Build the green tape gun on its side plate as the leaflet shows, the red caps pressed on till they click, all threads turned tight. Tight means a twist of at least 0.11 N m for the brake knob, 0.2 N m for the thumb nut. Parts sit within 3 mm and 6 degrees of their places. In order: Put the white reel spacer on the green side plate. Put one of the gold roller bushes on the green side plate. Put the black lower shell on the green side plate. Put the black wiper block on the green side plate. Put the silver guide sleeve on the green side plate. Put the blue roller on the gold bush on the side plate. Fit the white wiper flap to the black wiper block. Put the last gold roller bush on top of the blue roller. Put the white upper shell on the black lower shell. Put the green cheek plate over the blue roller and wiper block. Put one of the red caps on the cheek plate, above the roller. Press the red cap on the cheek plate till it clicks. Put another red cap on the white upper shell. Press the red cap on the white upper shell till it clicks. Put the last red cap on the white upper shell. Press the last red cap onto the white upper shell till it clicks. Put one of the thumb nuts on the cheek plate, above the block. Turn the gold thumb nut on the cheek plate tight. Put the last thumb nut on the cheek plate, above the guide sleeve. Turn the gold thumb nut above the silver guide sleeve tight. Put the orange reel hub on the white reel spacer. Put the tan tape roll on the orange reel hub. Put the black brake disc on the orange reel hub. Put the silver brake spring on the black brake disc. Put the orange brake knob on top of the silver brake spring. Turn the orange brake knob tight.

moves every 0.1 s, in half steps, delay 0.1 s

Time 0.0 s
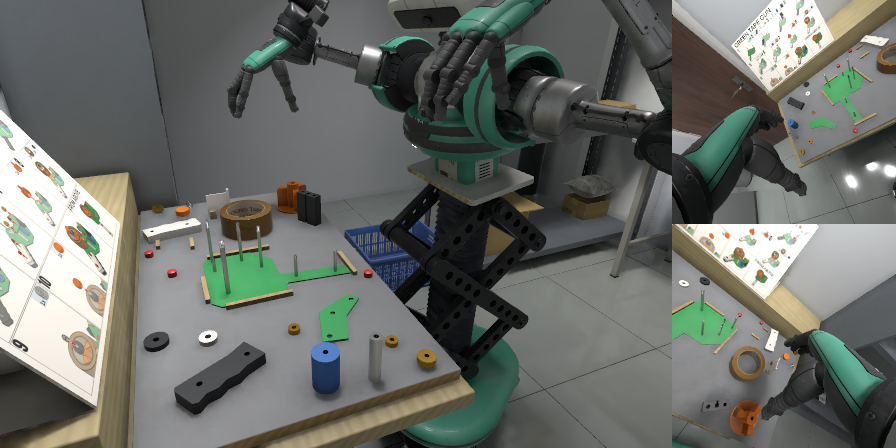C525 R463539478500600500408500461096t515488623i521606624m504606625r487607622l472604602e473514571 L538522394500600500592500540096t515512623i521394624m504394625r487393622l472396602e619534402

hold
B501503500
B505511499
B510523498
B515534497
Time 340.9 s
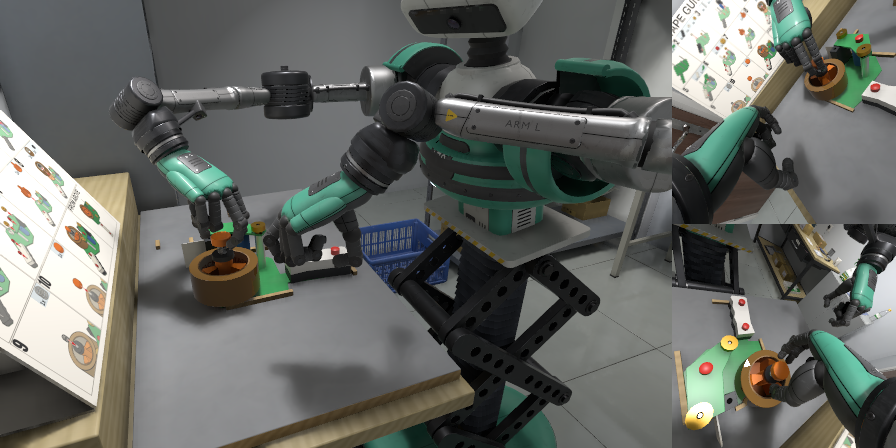C525 R452572406501600501590500456042t515519624i524575625m506576626r490540566l479539560e473533482 L489567370499600498600501496026t516481607i517425607m507456574r490459566l479461559e589522327

hold
R500502500
hold
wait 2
R500498502500504502500t500505500i500496500m501495500
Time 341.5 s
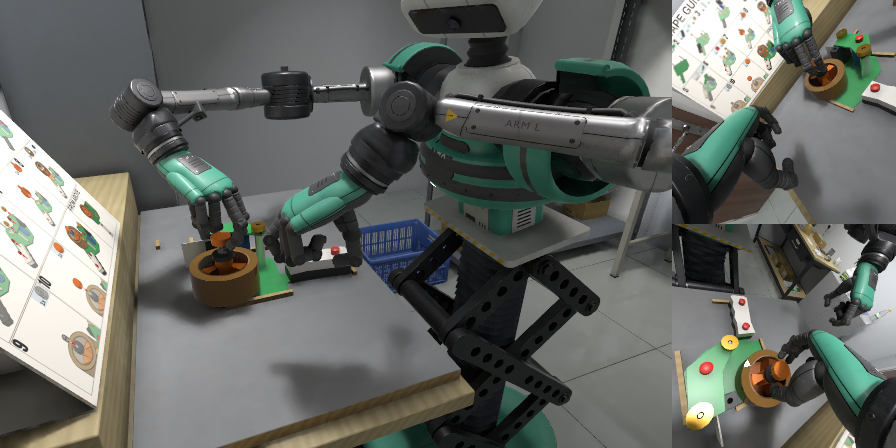C525 R452572406501600501590500456042t515519624i524575625m506576626r490540566l479539560e473533482 L489567370499600498600501496026t516481607i517425607m507456574r490459566l479461559e589522327

R500498502500508502500t500511500i500490500m501489500
R500498502498512500500t500512500i500489500m500488500
R502498500498516500500t500502499i499500500m500499499
R500500502500522500500t501505498i499500499m499499498r500500499l500500499
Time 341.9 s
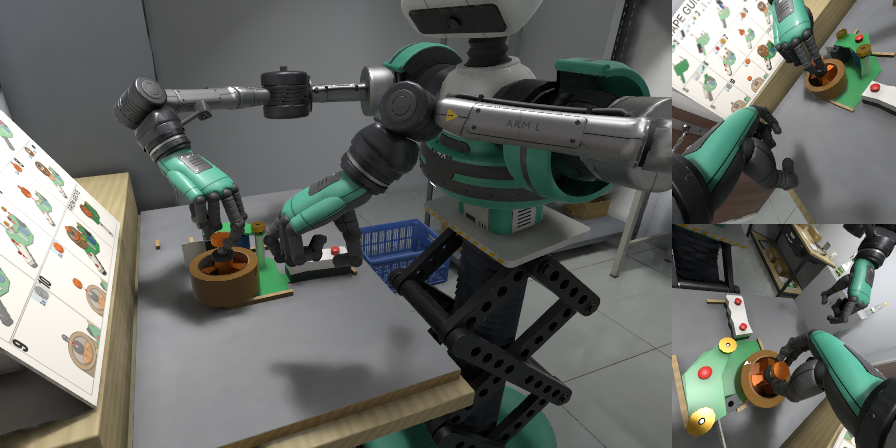C525 R452572406500600500587500450026t515527625i525568626m507568627r490540566l479539560e472533484 L489567370499600498600501496026t516481607i517425607m507456574r490459566l479461559e589522327

R498500502500532500500t501512496i498497498m500496497r500500497l500500497
R498500502500562500500t502515496i499493498m500493497e490500575
R500498502500594500500t501513496m500492497r500500497
R502498502498608500500t500514496i499491498m499490497r500500497l501501498
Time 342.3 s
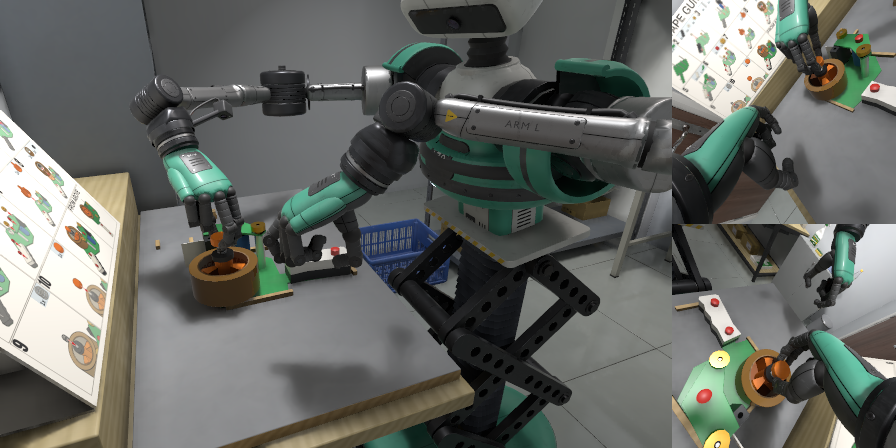C525 R452573407500600501556501417025t516529623i524569625m507569625r491540563l479539557e470534500 L489567370499600499600501496026t516481607i517425607m507456574r490459566l479461559e589522327

R504498502498608500500l501501498e504466589
R504498500498602500500r500500497l501501498
R502498500498596500500r500500497l500500498
R502498500498592500500
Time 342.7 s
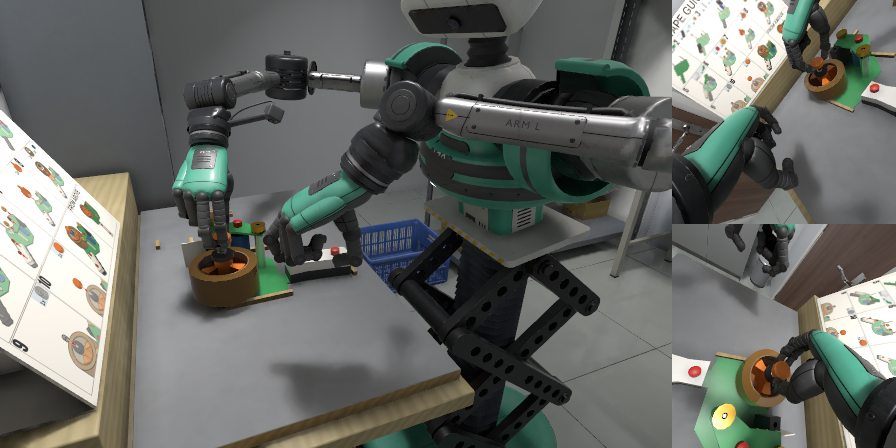C525 R452573407501600500483500401025t515529623i524568625m506569625r491540559l479540554e471526514 L489567370499600498600501496026t516481607i517425607m507456574r490459566l479461559e589522327

R502498500498590500500r499501498l500500498
R502498500500590500500
R502498500502600500500
R502498498502608500500r500501499l500501498
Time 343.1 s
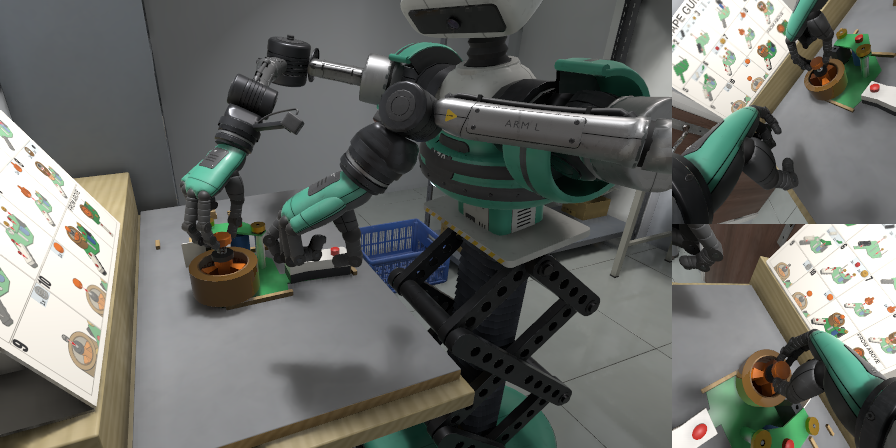C525 R453573406501600499424500434025t515529623i524568625m506569625r490541558l479541552e471519510 L489567370499600498600501496026t516481607i517425607m507456574r490459566l479461559e589522327

R502496498500614502500e506472410
R500496498502614502500
R500498498502614500500r500501499e515492391
R500500500502616498500
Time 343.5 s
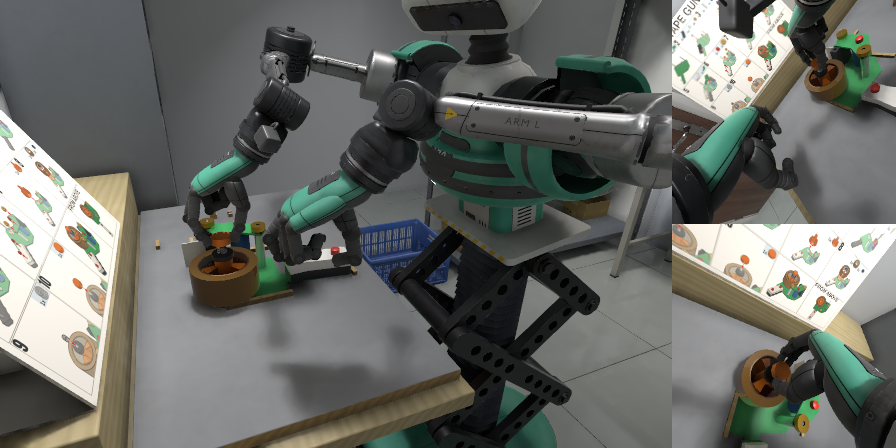C525 R452573406500600497401500512025t515528623i524568625m506568625r490542557l478541551e473515490 L489567370499600498600501496026t516481607i517425607m507456574r490459566l479461559e589521328

R500498500504616498500e527512394
R500498500504614498500t501515496m501492498r499501499e537504397
R500498500502612500500
R500498502502608500500e545510418
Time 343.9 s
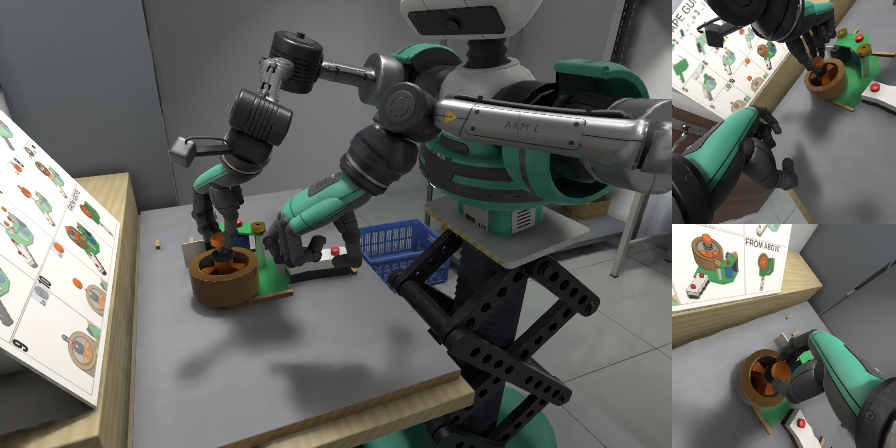C525 R452573406499600499443500582025t515528624i524567625m507568625r490543556l478541551e480518469 L489567370499600498600501496026t516481607i517425607m507456574r490459566l479461559e588522327

R500498502500570500500e535494443
R502496500500528502500
Rt501513497i499495499m499494498
Rt501511497i499496499m499495498
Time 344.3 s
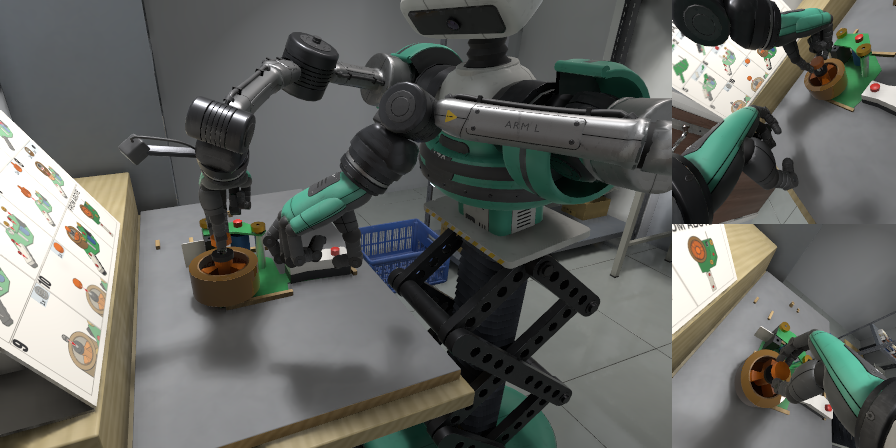C525 R452573406498600500472500596025t515528624i524567625m507568625r489543556l478542551e484518462 L489567370499600498600501496026t516481607i517425607m507456574r490459566l479461559e588522327

R500498500500498500500t500508498i499497500m500496499
R500498502500494500500t500503500i500499500m500498500
R500500502500488500500t500499500i500500499m501500500
R500500502500482500500t500499500i500501500m500501500e489504513
